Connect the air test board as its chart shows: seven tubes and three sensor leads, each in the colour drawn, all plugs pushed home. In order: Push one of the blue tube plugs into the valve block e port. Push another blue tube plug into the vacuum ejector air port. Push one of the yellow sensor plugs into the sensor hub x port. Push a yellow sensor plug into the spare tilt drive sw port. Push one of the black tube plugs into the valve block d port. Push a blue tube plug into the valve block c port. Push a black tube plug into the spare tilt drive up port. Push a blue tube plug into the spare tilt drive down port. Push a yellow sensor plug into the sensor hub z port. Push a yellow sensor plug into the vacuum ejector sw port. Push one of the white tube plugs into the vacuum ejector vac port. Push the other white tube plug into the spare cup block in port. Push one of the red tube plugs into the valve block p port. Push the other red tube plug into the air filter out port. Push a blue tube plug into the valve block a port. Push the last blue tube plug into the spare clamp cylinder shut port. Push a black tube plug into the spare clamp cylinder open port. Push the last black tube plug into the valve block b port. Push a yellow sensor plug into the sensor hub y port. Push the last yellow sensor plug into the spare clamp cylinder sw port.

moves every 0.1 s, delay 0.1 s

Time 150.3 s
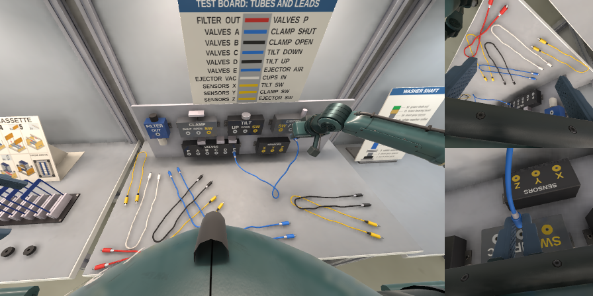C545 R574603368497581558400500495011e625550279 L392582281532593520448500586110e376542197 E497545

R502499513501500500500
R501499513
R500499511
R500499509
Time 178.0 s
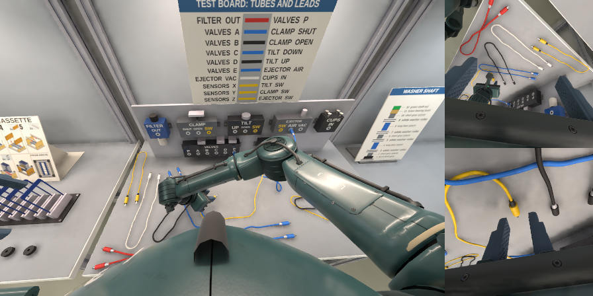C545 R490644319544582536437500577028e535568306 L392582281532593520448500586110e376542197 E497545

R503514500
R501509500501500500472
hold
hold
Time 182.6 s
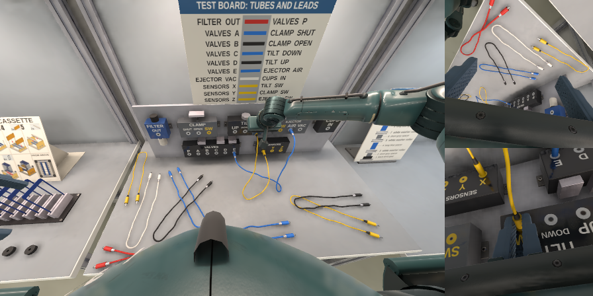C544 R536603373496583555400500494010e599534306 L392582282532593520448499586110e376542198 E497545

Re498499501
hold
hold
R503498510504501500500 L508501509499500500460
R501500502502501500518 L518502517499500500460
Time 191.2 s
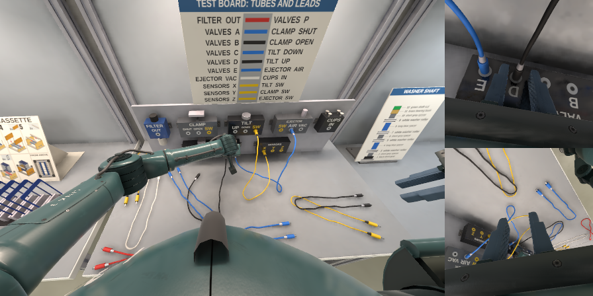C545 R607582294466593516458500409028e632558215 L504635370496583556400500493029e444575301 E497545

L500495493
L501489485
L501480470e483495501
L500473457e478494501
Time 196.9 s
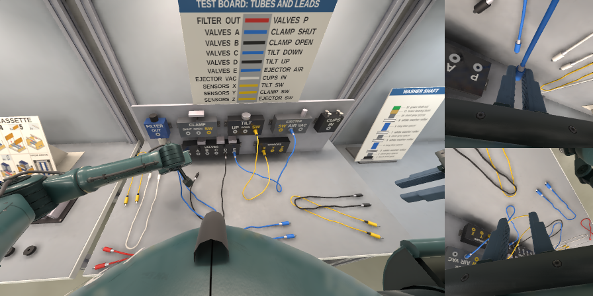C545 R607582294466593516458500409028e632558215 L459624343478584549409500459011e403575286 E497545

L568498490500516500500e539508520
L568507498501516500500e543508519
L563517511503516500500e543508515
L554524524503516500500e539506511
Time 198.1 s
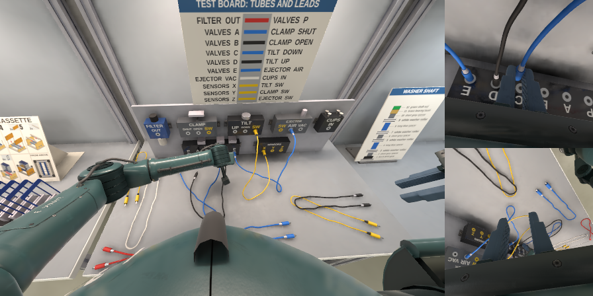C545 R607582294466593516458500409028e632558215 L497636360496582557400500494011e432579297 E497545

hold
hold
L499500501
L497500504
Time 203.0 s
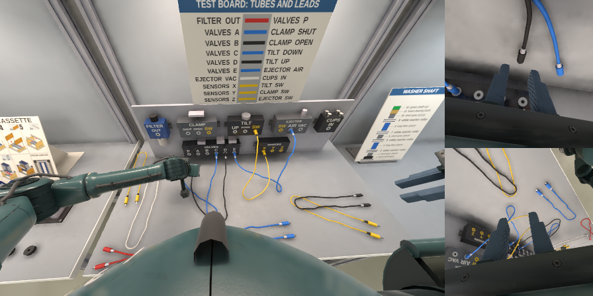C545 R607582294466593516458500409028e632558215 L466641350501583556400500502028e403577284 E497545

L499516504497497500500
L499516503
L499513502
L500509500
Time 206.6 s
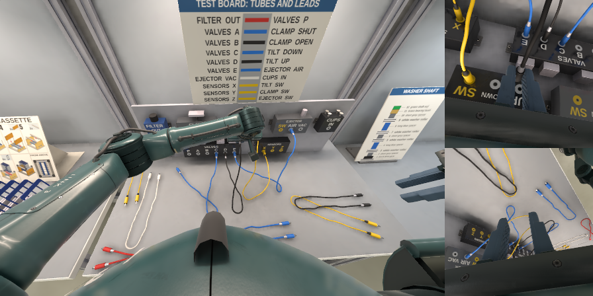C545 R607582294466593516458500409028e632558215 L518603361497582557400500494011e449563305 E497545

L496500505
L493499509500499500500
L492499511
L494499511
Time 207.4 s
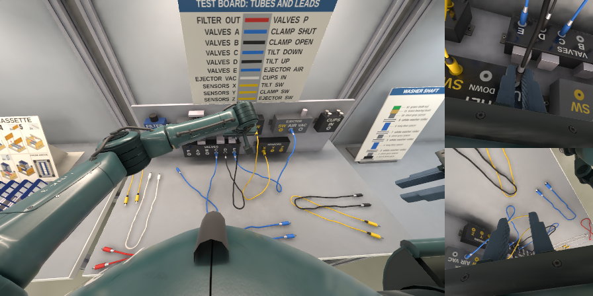C545 R607582294466593516458500409028e632558215 L514603368496582557400500492011e448562305 E497545

L497500511
L494500512501499501500
L492501515502498501500
L491501518503498501500
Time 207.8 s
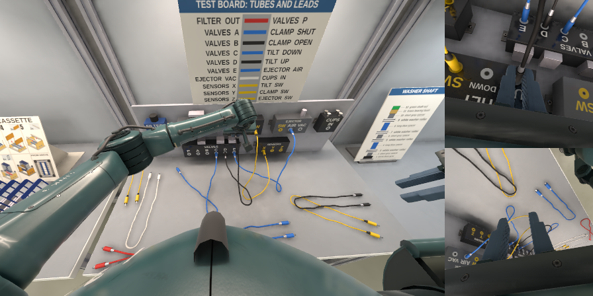C544 R607582294466593516458500409028e632558216 L514603370496583556400500493011e450562306 E497545

L489501520
L488501522504497501500
L488501523
hold
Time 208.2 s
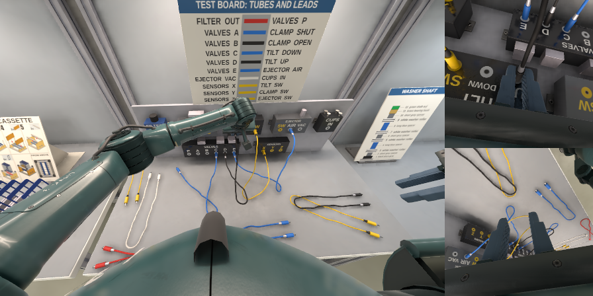C544 R607582294466593516458500409028e632558216 L514603372496583556400500493011e450562307 E497545

L488501519
hold
hold
hold
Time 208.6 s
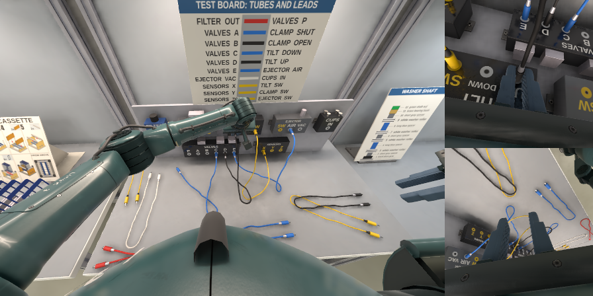C544 R607582294466593516458500409028e632558216 L514603372496583556400500493011e450562307 E497545

L494501510503498501500e498496501
L499500503502499501517
L500500501
hold
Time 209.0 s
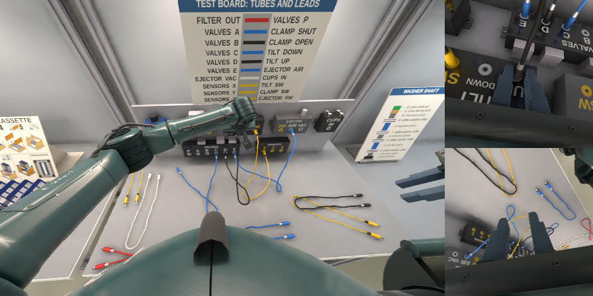C545 R607582293466593515458500409028e632558214 L514603371496583556400500492026e451561305 E497545

hold
L500499497
L500496492
L500490482
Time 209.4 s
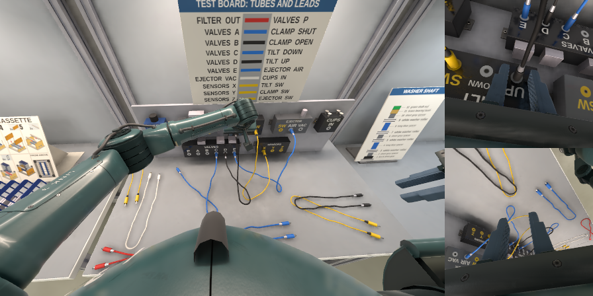C545 R607582294466593516458500409028e632558215 L514602370495582557400500492028e450561306 E497545

L501485464
L498484448
L489489439e476505498
L477496439e470508496
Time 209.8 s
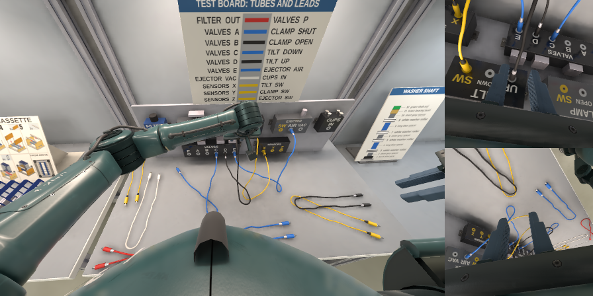C545 R607582294466593516458500409028e632558215 L513596350496582557400500492028e442562306 E497545

L461507447499497500500e462513492
L449515459498494500500e455516488
L439520474498491500500e449515483
L435523487497489500500e446513478
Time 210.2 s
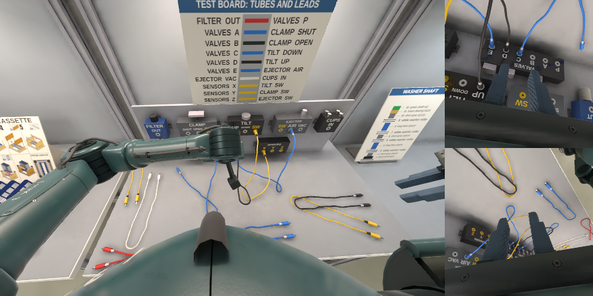C545 R607582294466593516458500409028e632558215 L494601332492582556401500485028e424568300 E497545

L434527499497489500500e446508474
L435529508498488500500e449506471
L438531518499488501500e458503473
L444533526500487501500e469502477
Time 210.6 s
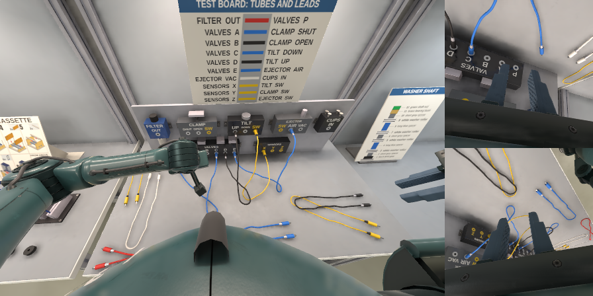C545 R607582294466593516458500409028e632558215 L470611333484584552404500471028e407571292 E497545

L453537534502487501500
L462541538503487501500
L475543535502490501500
L487541528501493501500
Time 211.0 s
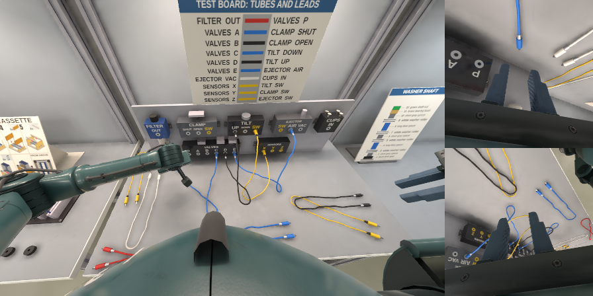C545 R607582294466593516458500409028e632558215 L450630349473582550412500452028e401575284 E497545

L496532517501496500500
L500521508e508506502
L501510502
L501502501
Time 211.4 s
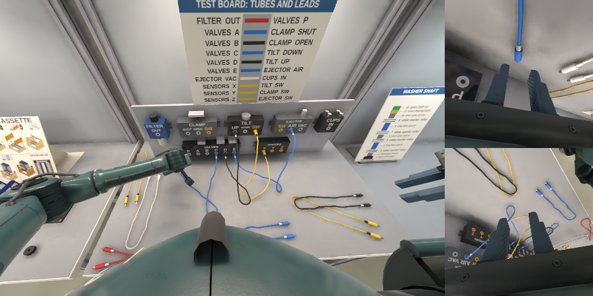C545 R607582294466593516458500409028e632558215 L448640353471582549414500449028e404578285 E497545

hold
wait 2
L500504501499494500500
L499509503499489500500
L499514504499490500500
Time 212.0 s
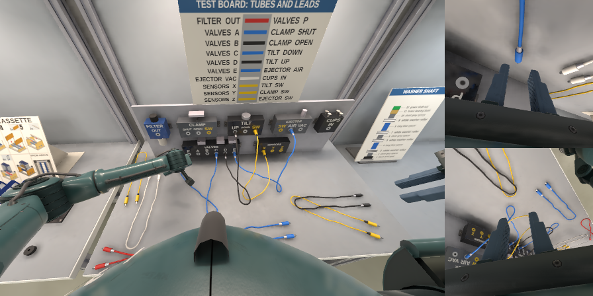C545 R607582294466593516458500409028e632558215 L448641354468582547417500445028e407580286 E497545

L499516504500494500500
L499515503500497499500
L500514501
L500510501
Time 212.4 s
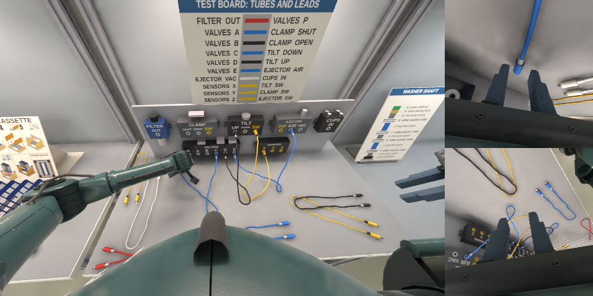C545 R607582294466593516458500409028e632558215 L448647355465583544422500438028e411583286 E497545

L500506500500500500472
L500503500
hold
L502503502
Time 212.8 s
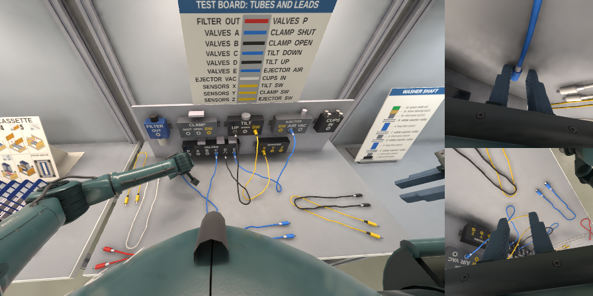C545 R607582294466593516458500409028e632558215 L447649355464582544422499437013e411583287 E497545

hold
hold
L501502500
L501494498
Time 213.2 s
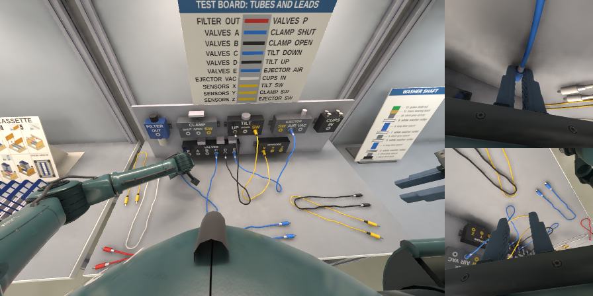C545 R607582294466593516458500409028e632558215 L448649355464582544422500438011e411583286 E497545

L501483495500501500500e491492501
L502463488500503500500e483485500
L506449479500506500500e479481499
L516445471499510499500e481481499
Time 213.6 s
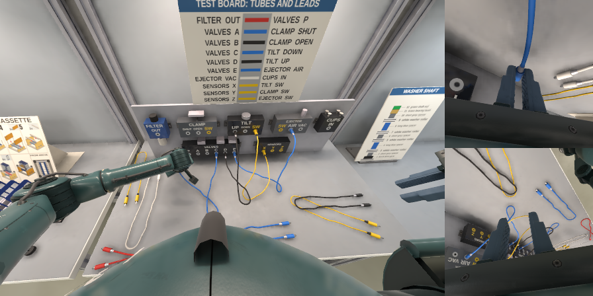C545 R607582294466593516458500409028e632558215 L449635350467583546419500442011e405578286 E497545

L526449466497514499500e488484501
L539456466497517499500e501489507
L549464468498517500500e515494514
L558471472499516500500e529497521
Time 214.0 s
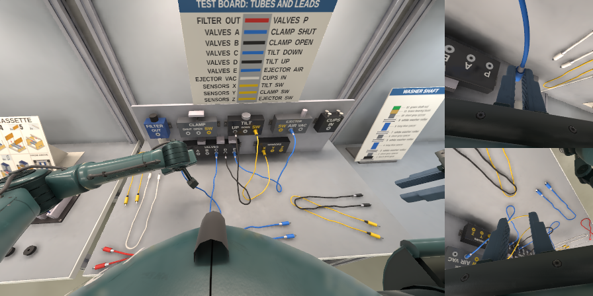C545 R607582294466593516458500409028e632558215 L465616337479584549408500461011e404573289 E497545

L562475477500515501500e539498524
L565479482501514501500e548499524
L567482487502514500500e553497522
L568484494503513500500e556495519
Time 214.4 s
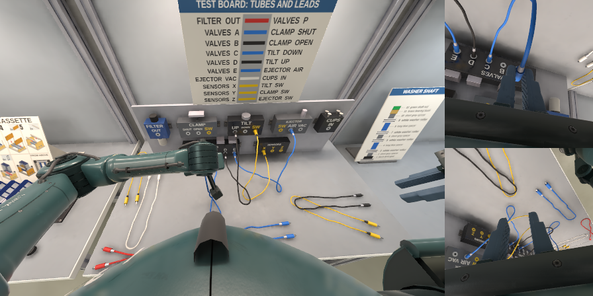C545 R607582294466593516458500409028e632558215 L492607329489583554402499481011e424572299 E497545

L568485501503511500500e558493515
L567488511502508500500e558490510
L563491522500505499500e555488506
L550495539500502499500e544486503
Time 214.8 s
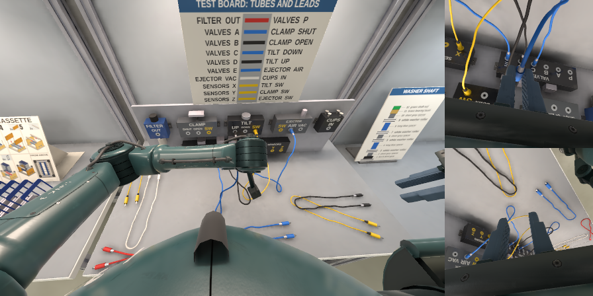C545 R607582294466593516458500409028e632558215 L520602334495582557400499493011e448568304 E497545

L534500553e533487501
L517503558e521490500
L505505553e512492500
L499504539
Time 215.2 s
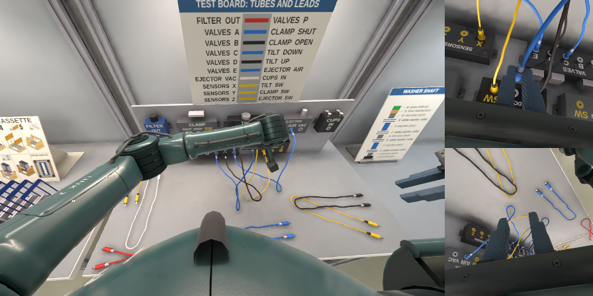C545 R607582294466593516458500409028e632558215 L529603355496582557400499494011e460563304 E497545

L497503525
L498502512
L498500505
hold
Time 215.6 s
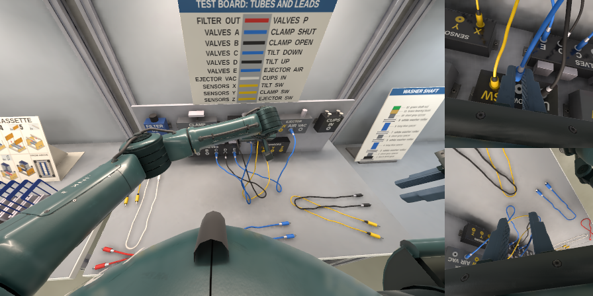C545 R607582294466593516458500409028e632558215 L529604362496582557400500494011e461562304 E497545

hold
hold
hold
L497500504
L495500509
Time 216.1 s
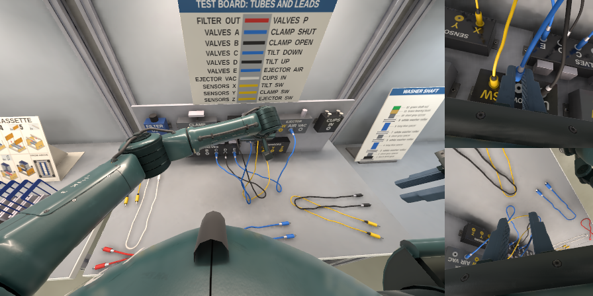C545 R607582294466593516458500409028e632558215 L528603362496582557400500494011e461562304 E497545

L494499511499499500500
L495499510
L496499510
L497499510500499500500
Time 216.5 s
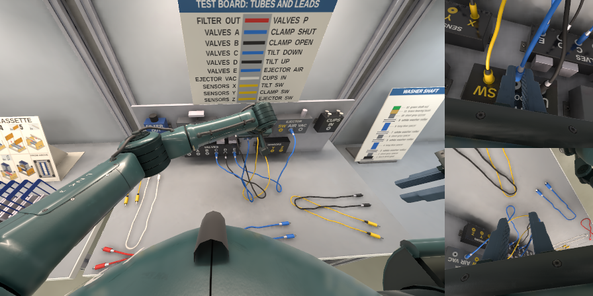C545 R607582294466593516458500409028e632558215 L526603367496583556400500493011e460561304 E497545

L498499510
L498500510
L497500511
L494501513501499500500
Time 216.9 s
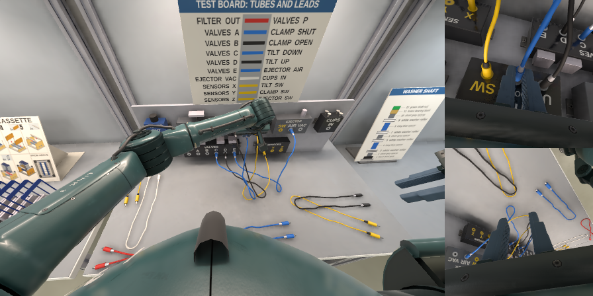C545 R607582294466593516458500409028e632558215 L526603370496583555400500492011e462560305 E497545

L493501515
L491502518503498501500
L490502521
L488502523
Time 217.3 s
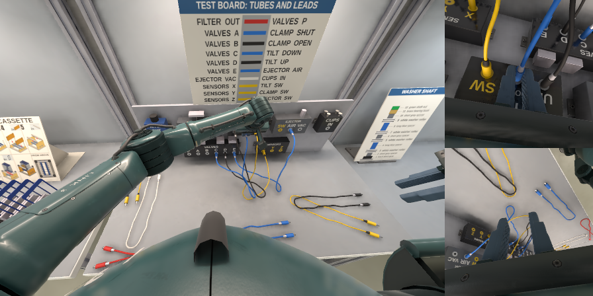C544 R607582294466593516458500409028e632558216 L525603372496584554400500493011e463560305 E497545

L488502523505498501500
hold
hold
hold
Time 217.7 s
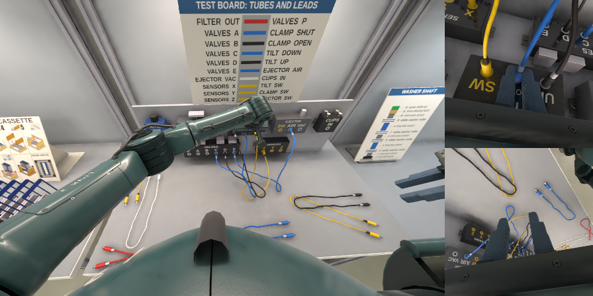C544 R607582294466593516458500409028e632558216 L525603373497584555400500493011e463560305 E497545

L494501510503498501500
L499501503502499501517
L500500501
hold
hold
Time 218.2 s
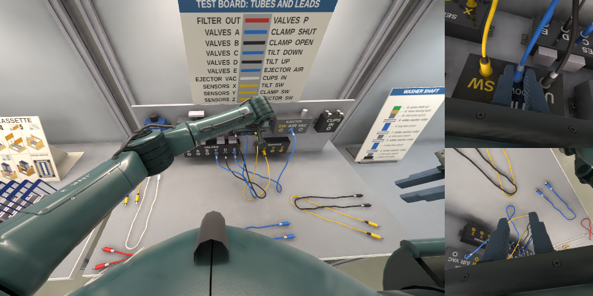C545 R607582294466593516458500409028e632558214 L525603372496583555400500492025e463560304 E497545

L501499497
L500496492e495497502
L500490483500501500500
L499485466499507500500
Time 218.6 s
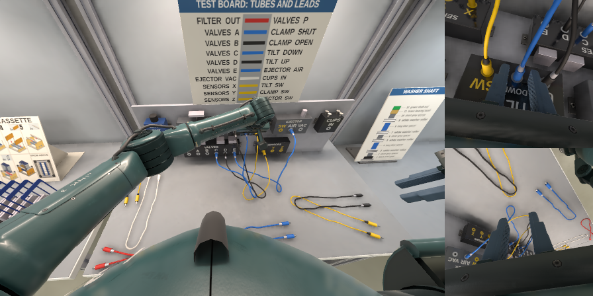C545 R607582294466593516458500409028e632558215 L526602370495583556400500492028e461560305 E497545

L497484451498514500500
L486489444496527501500e448507503
L475495444494539502500e432506499
L460502451492544503500e424505492
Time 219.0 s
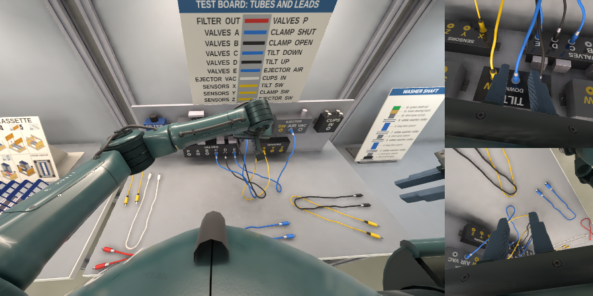C545 R607582294466593516458500409028e632558215 L522596349511585552402499521028e440562306 E497545

L451506459492546504500e423502484
L443510466493545505500e425498477
L438511472495543505500
L435513478497541505500
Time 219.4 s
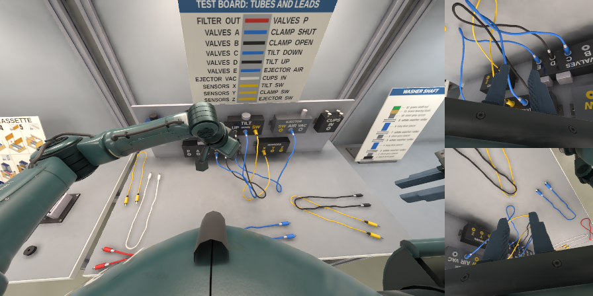C545 R607582294466593516458500409028e632558215 L501599332532590528435500576028e409562296 E497545

L433514482499540504500
L432515486499538502500
L432515489500537501500
L432517492500537500500
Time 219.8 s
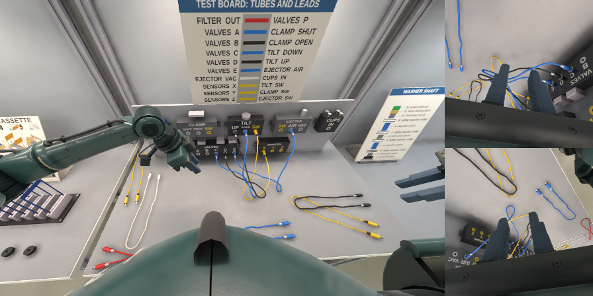C545 R607582294466593516458500409028e632558215 L477604325538592508480500598028e392561283 E497545

L432517494500538498500
L433519496499539497500
L433521498499540496500
L435524500497543495500
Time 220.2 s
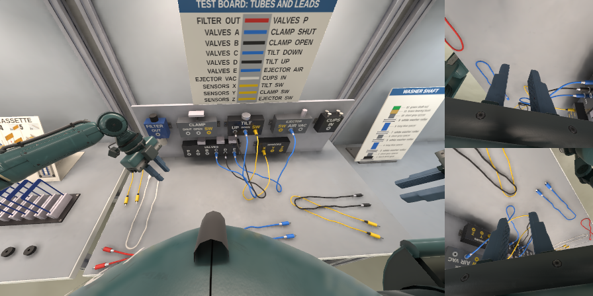C545 R607582294466593516458500409028e632558215 L445612322539590482541501591028e381560269 E497545

L437526502495545495500e511504515
L445530504494546496500e521506527
L454533506494546497500e529509534
L468537507495539498500
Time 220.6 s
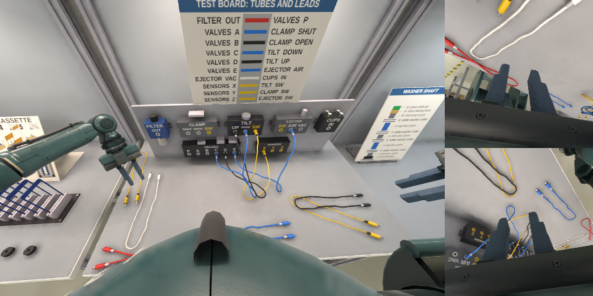C545 R607582294466593516458500409028e632558215 L420623322526585453587500549028e388563279 E497545

L481539506497529500500
L491534504499517501500
L497524503
L500512502
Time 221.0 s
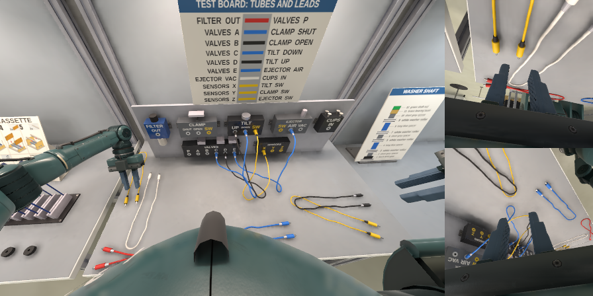C545 R607582294466593516458500409028e632558215 L412636324510581443599499516028e396567285 E497545

hold
L501501500
hold
L500501500500500500489
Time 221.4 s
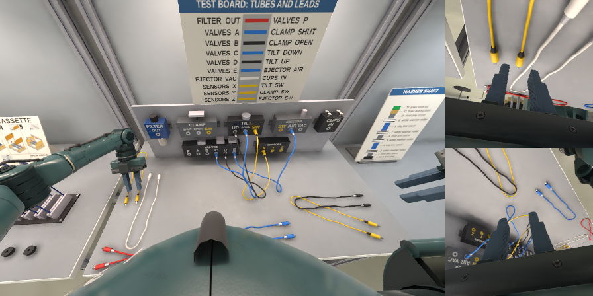C545 R607582294466593516458500409028e632558215 L412640324509582443599500515028e398569286 E497545

L499504501499497500500
L499508503499493500500
L499512503499494500500
L499514503500496500500
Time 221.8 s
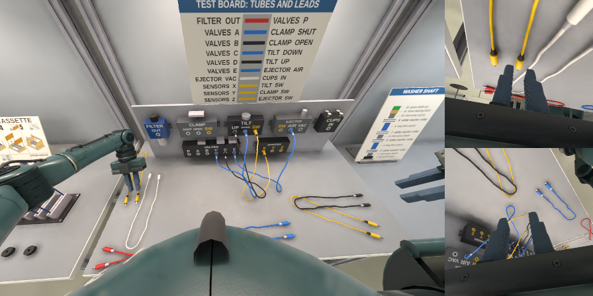C545 R607582294466593516458500409028e632558215 L412641325512581443598500520017e399570286 E497545

L499514502
L499512501
L500509501
L500506500
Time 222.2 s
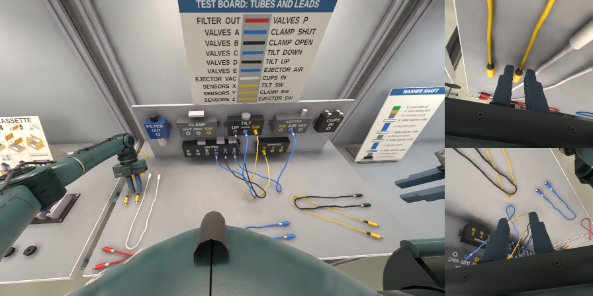C545 R607582294466593516458500409028e632558215 L411647325514581443597500523017e404573288 E497545

L500503499
L501501497
L501501493
L502501490
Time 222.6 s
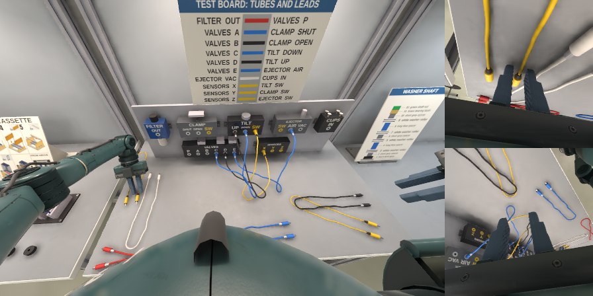C545 R607582294466593516458500409028e632558215 L412648325513582444597500523017e403573288 E497545

L502501489
L503501489
L502501491
L501501493
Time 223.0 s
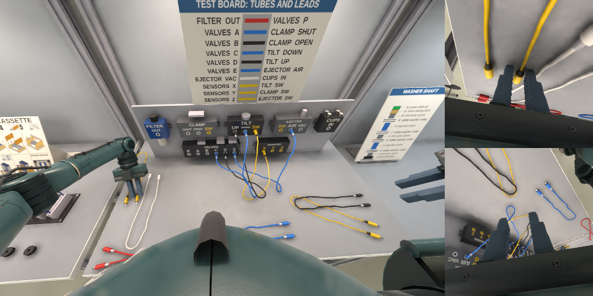C545 R607582294466593516458500409028e632558215 L412648322513582444597500523017e399573284 E497545

hold
hold
hold
L501502498498500500500
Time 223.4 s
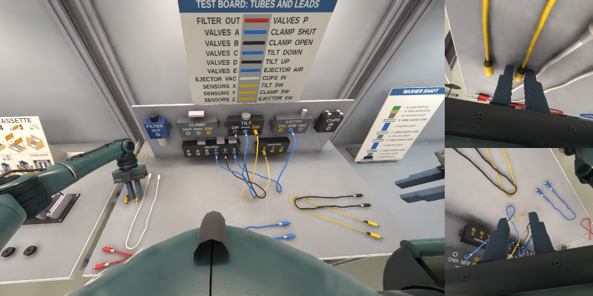C545 R607582294466593516458500409028e632558215 L413648320513582444597500523017e398573283 E497545

L502503498
L502503498498500499500
L502504497499500499484
hold
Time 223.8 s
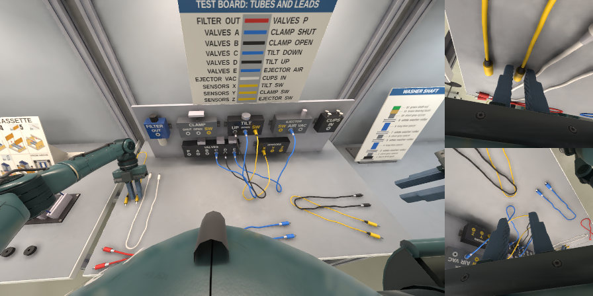C545 R607582294466593516458500409028e632558215 L413648320513580442597501523016e399573284 E497545

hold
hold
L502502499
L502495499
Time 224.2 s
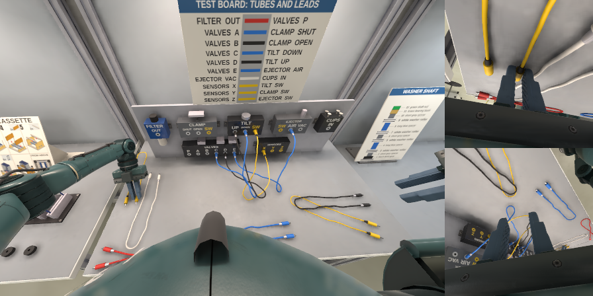C545 R607582294466593516458500409028e632558215 L413648320513580442597501523011e398573284 E497545

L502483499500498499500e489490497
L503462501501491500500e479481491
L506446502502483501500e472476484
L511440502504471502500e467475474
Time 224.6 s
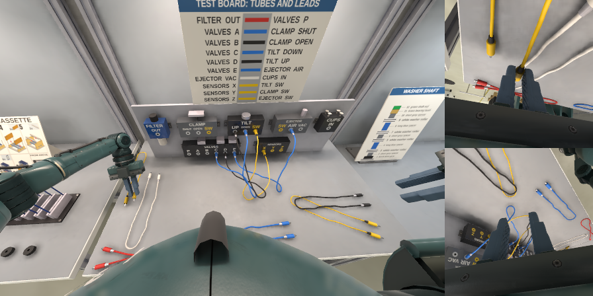C545 R607582294466593516458500409028e632558215 L415634320520581445594501535012e391566279 E497545

L516441501506462503500e465476466
L520445502506457504500e469478465
L523451503505456505500e475479467
L527458505504455505500
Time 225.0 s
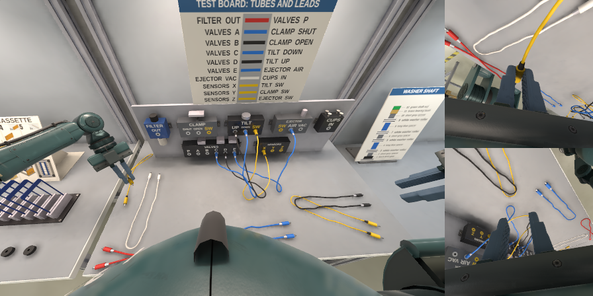C545 R607582294466593516458500409028e632558215 L421614320537587467565501576011e380559269 E497545

L529464505503455505500
L532470504501455504500
L534473505500455503500
L536478505499455500500
